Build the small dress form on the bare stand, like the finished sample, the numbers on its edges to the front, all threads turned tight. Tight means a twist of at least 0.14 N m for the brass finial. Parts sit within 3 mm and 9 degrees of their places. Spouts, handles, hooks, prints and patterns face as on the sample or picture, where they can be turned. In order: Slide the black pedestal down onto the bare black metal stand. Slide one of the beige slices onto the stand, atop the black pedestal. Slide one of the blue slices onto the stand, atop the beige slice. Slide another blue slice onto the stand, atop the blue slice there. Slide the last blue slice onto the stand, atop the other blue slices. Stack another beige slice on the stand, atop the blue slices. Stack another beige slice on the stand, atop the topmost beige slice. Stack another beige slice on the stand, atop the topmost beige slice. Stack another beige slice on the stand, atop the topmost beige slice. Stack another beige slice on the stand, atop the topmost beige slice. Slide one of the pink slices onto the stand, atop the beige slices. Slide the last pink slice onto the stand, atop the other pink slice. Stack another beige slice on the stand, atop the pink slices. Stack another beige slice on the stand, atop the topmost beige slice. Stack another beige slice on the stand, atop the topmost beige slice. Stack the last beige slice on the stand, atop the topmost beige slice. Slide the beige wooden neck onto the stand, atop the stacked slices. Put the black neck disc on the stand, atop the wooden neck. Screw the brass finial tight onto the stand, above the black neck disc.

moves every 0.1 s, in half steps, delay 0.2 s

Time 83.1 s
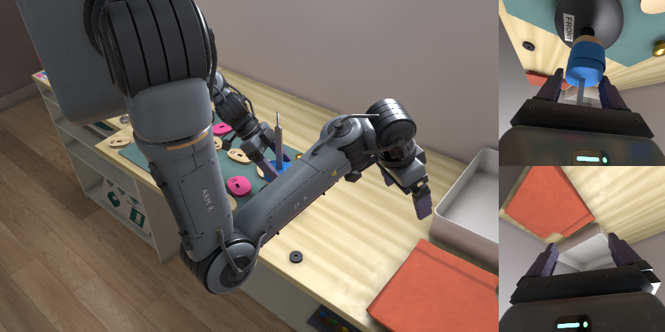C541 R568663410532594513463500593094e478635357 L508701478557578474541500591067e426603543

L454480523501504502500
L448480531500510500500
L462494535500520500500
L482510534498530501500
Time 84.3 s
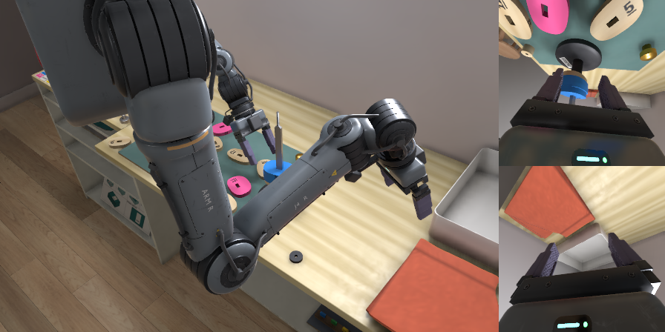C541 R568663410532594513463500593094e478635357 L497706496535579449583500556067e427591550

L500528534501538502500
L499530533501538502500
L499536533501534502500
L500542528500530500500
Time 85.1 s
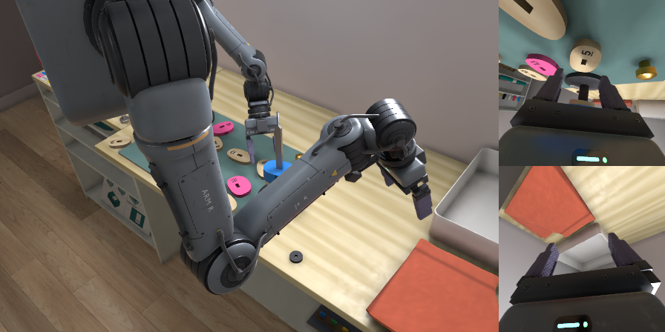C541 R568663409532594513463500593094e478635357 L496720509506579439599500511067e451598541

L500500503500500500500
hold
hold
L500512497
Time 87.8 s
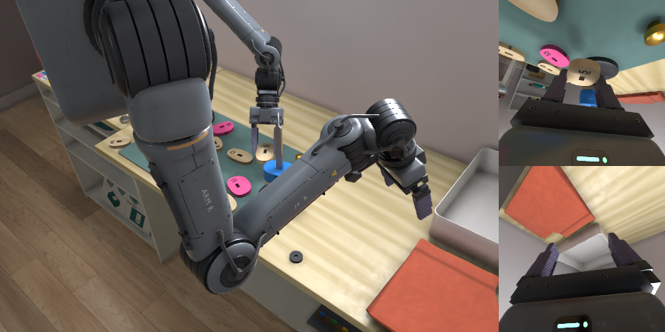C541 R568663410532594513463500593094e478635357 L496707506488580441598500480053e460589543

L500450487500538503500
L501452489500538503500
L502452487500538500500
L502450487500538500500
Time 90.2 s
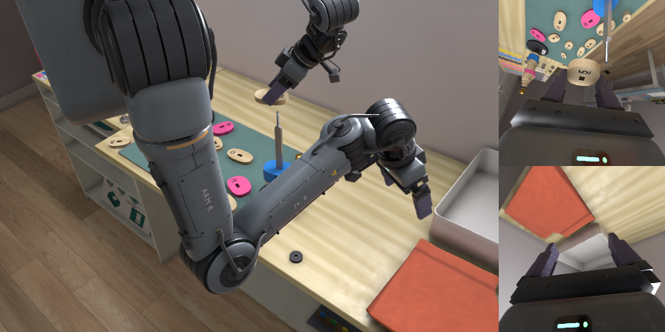C541 R568663410532594513463500593094e478635357 L502648489442579518471500404053e503540508

L507504481500506500500
hold
hold
L500500500
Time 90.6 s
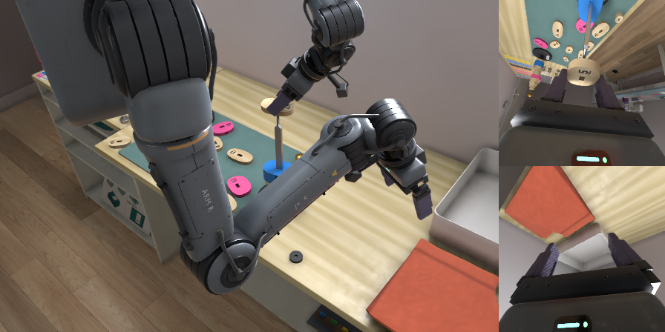C541 R568663409532594513463500593094e478635357 L505649478444579525459500409053e507539496

L500502500
L498510501
L496520501
L497528500
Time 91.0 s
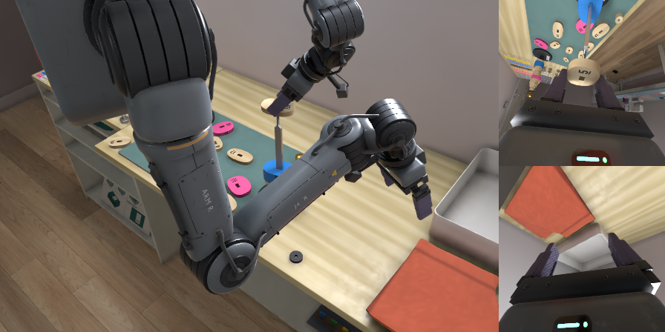C541 R568663410532594513463500593094e478635357 L505649479444579525459500409053e507539496

L500536500
L501548502
L500554500
L500548500
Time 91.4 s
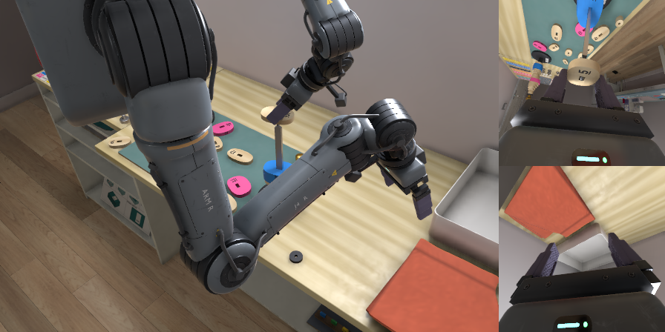C541 R568663410532594513463500593094e478635357 L505656479444579525459500409053e507544495

L500544500
L500560500e498556491
L500580500e494574487
L499592498e490590479
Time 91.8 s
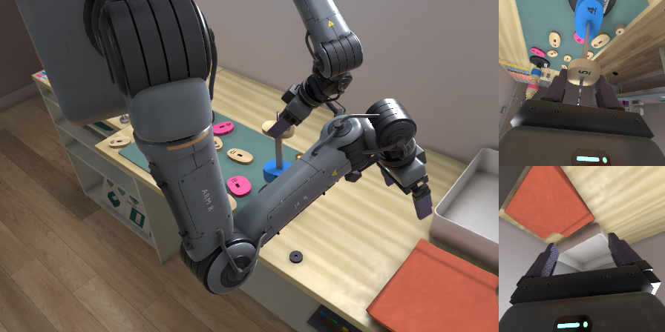C541 R568663410532594513463500593094e478635357 L505667479444579525459500409053e508552493

L500596500e482596479
L500588500e478586474
L500576500e477574470
L500552500e482550476
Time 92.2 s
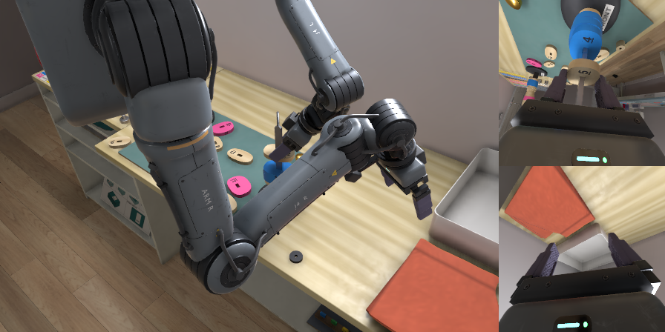C541 R568663409532594513463500593094e478635357 L505688479444579525459500409053e506572488

L500528500e490526488
L500512500
hold
hold
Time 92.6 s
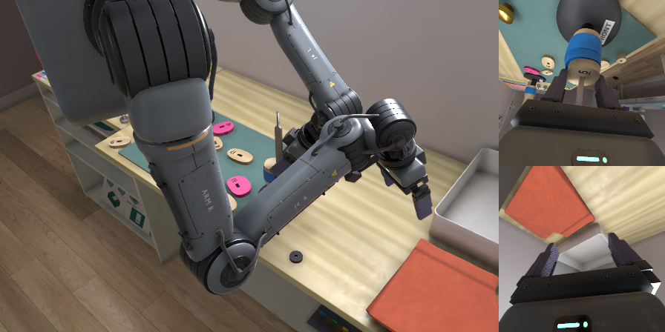C541 R568663410532594513463500593094e478635357 L505697479444579525459500409053e503584483

L500502500499500498510
L500502500499500498508
hold
hold
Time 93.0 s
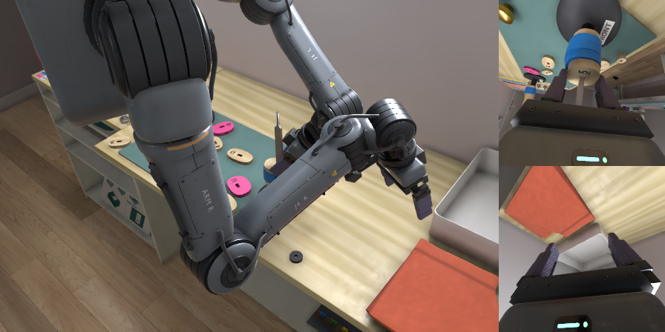C541 R568663410532594513463500593094e478635357 L505697479444579525459500409053e503584483

hold
hold
L501496502
L500482500
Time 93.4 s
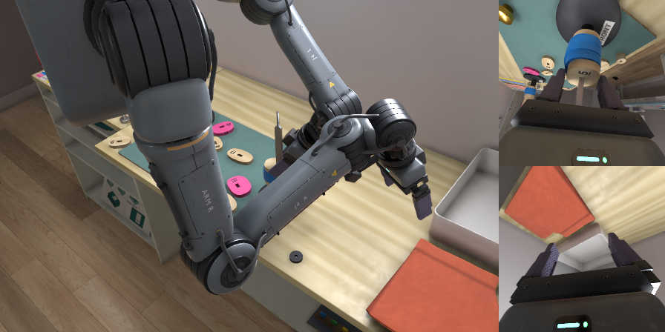C541 R568663410532594513463500593094e478635357 L505697479444579525459500409061e503584483

L500462500
L501434502
L503408500
L503394500
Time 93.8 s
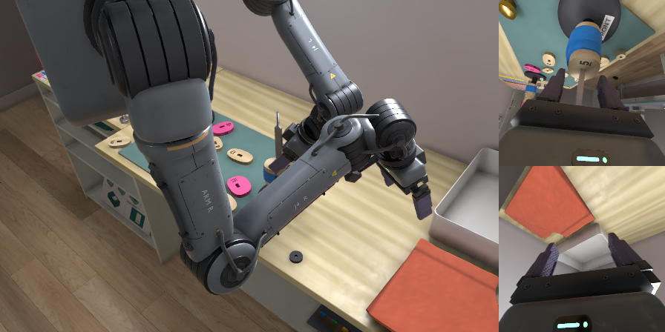C541 R568663409532594513463500593094e478635357 L505692479444579525459500409061e504580486

L502392499e513404531
L500390500e513390515
L500392500e505394512
L497400500e496410514
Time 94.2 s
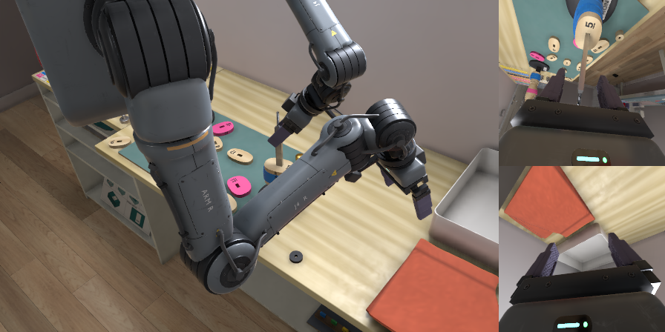C541 R568663410532594513463500593094e478635357 L505668479445580525458500409061e507562496

L493414501e492416506
L477450507501506502500e492442506
L458488512501510502500e493478516
L433522517500514503500e495506525
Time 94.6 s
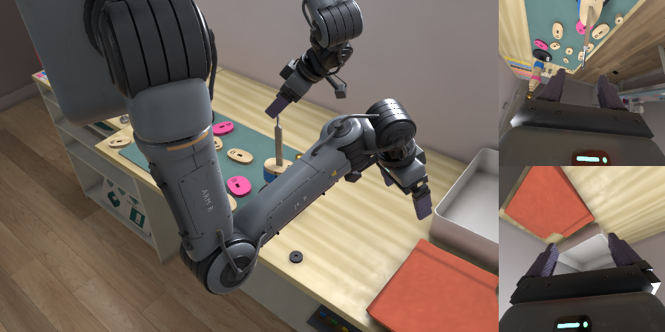C541 R568663410532594513463500593094e478635357 L504648479445580526458500409061e506540498

L417544523500518500500e495528528
L413558524500518500500e495552531
L414566523500516500500e497560524
L422570522500514500500e498558507
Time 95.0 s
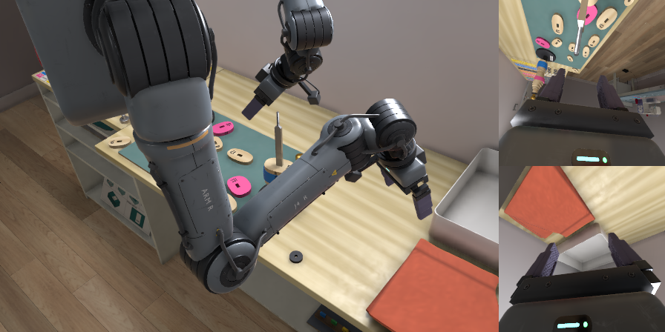C541 R568664410532594513463500593094e478634357 L489654483448579532448500415061e505540503

L423574520500512500500
L427576519500510500500e489582515
L432580518500508500500e481592518
L436586517500506500500e474594519
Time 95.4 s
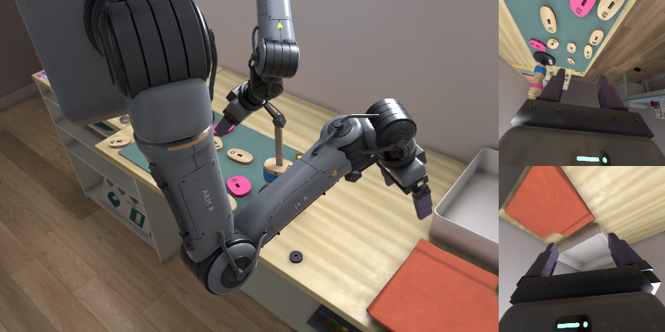C541 R568663409532594513463500593094e478635357 L471670488452579537439500421061e504554506

L439588515499506498500e466600518
L442590515e453604524
L445592515500502500500e444600521
L446592514500502500500e441596513
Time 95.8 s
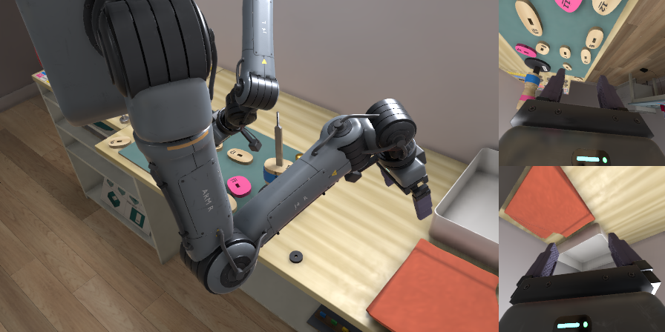C541 R568663409532594513463500593094e478635357 L457689491453579539435500424061e499575510

L448592513e437590509
L457590511499502498500e430584507
L465584508499502498500e436570499
L478566505e452552493
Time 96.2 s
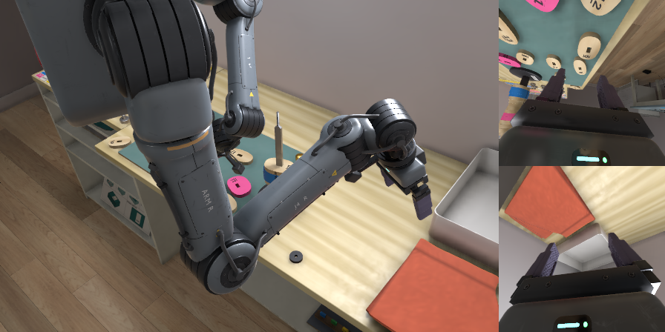C541 R568663409532594513463500593094e478635357 L445710494453579540435500424061e486597513

L491544502e468536493
L501522502e482518497
hold
hold
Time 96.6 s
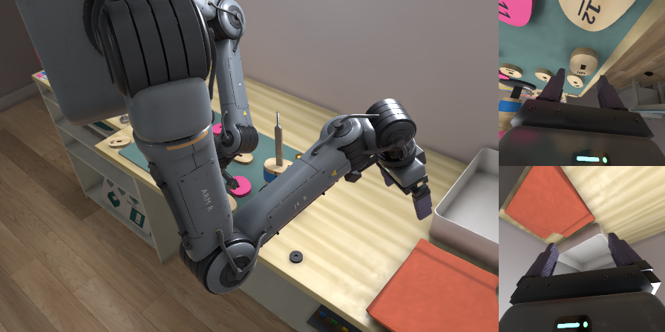C541 R568663409532594513463500593094e478635357 L441722495454579540434500425061e475609512

hold
L500510500500502500500
L500522500e487516490
L500524497e481520493
L500518500e485516494
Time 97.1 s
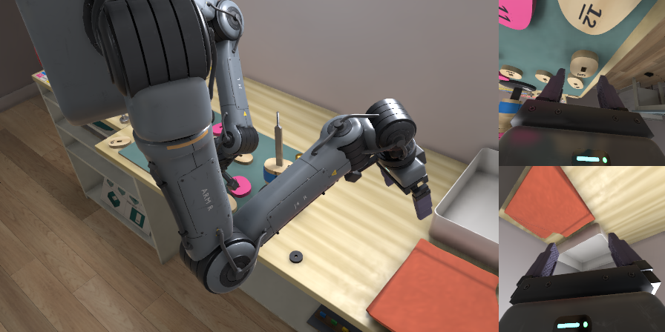C541 R568663410532594513463500593094e478634357 L442723496454579540434500425061e474610511

L501510502
L500504500
hold
L500500500500500500460
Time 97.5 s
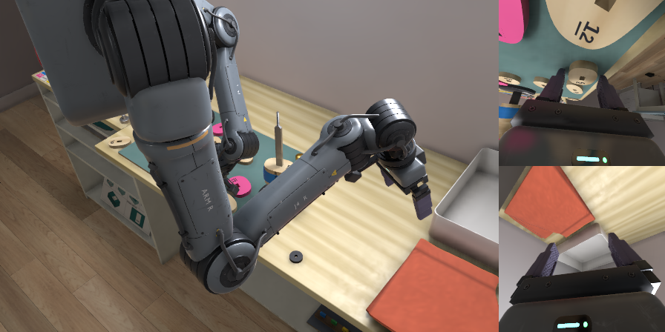C541 R568663410532594513463500593094e478635357 L442727495454579540433500425061e471613510

L500500500500500500460
L500500500500500500460
L502500499500500500460
L502500499500500500490
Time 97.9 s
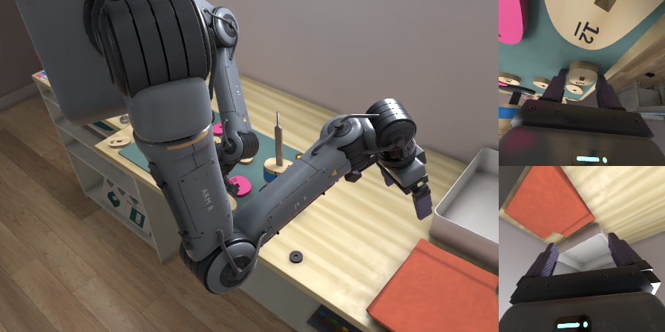C541 R568663410532594513463500593094e478635357 L442728495454579540433500425056e471613510

L500500500500500500490
L500496500500500500490
L500482500
L500466500500496500500
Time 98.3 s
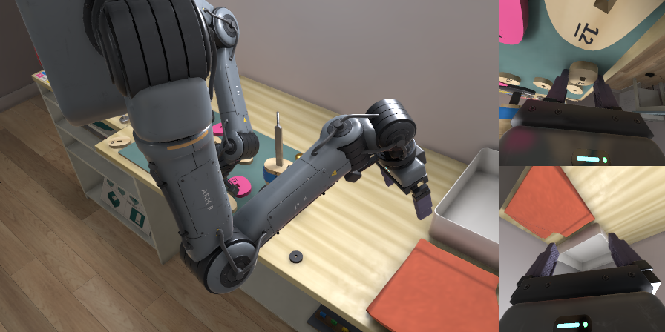C541 R568663410532594513463500593094e478635357 L442727495454579540433500425047e471613510

L504452499500486500500
L509444495500474500500
L513450494500466500500
L514460491501464502500
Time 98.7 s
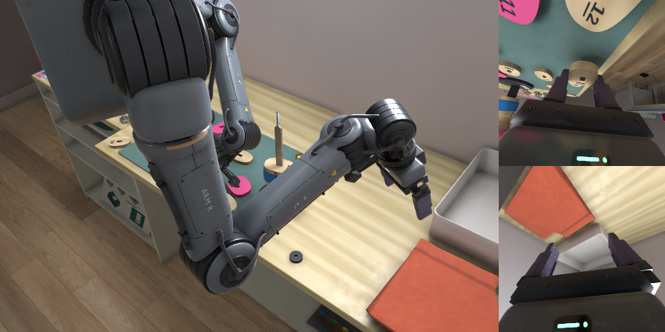C541 R568663409532594513463500593094e478635357 L442719495452579537439500421047e472609515

L515466490501462502500
L515470490500462500500
L515470493500462500500e499470533
L516470491500462500500e503466531
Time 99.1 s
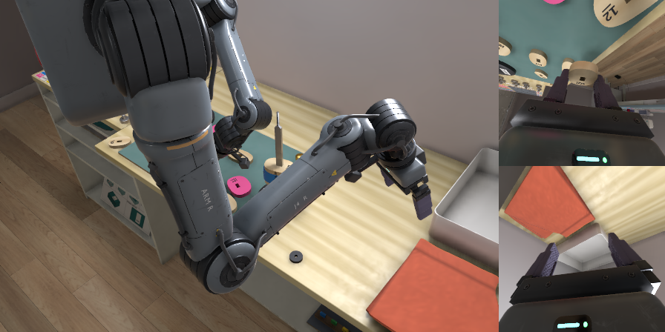C541 R568663409532594513463500593094e478635357 L446710493443579522464500407047e470603524

L519470489498462501500e493472532
L515472490498462501500e482478534
L516470491500462500500
L518470490500462500500
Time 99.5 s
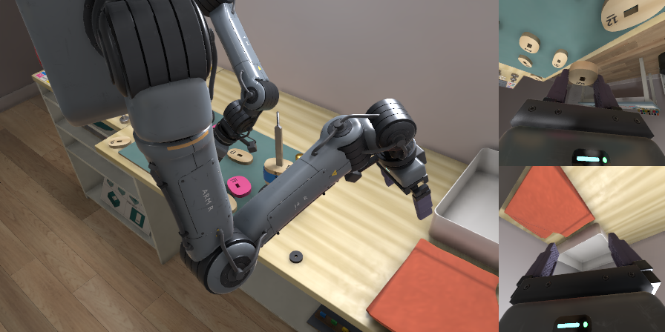C541 R568663409532594513463500593094e478635357 L450704491439579505492500400047e469597531

L518470490500462500500
L518470490500462500500
L518470490500462500500
L521470490500462500500
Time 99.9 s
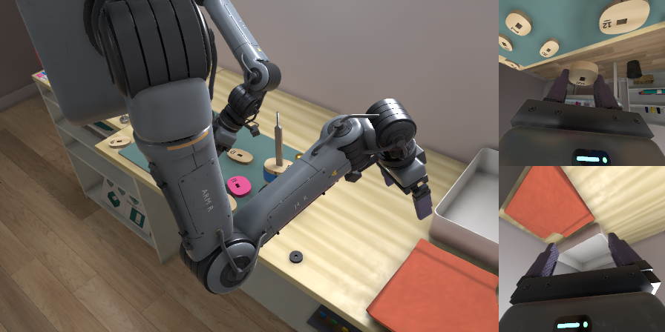C541 R568663410532594513463500593094e478635357 L453697489441579488521500402047e464592539

L521472490500462500500
L521472490500462500500
L519470492498462501500
L521470490498462501500
